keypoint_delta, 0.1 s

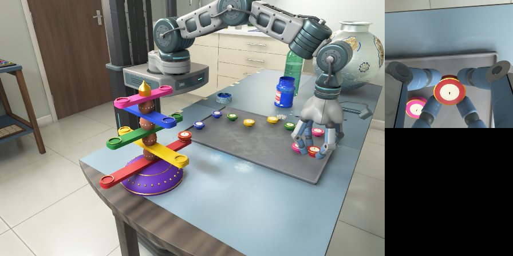R 349 394 653, 1 100 -1, -100 1 -8, 36, tips 0 -27 157, 29 0 157, 0 28 157, -27 0 157. Base. Camera 458, 0 45 89, 100 1 0

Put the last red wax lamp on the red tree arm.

R462465466485501499515501502t500507498i489500496m500489496r512500495 B500500500
